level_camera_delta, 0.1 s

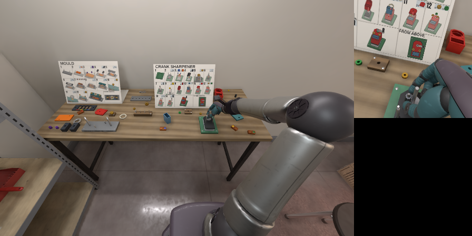R 194 564 593, -47 88 5, 13 1 99, 8, tips 15 30 124, 15 63 126, 6 43 72, -10 41 62, -21 39 58. Base. Head 0 45. Camera 1417, 0 71 71, 100 0 0

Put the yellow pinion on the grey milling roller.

R500495500500500500501t500500500i500500500m500500501r500500502l501500501 B500500500
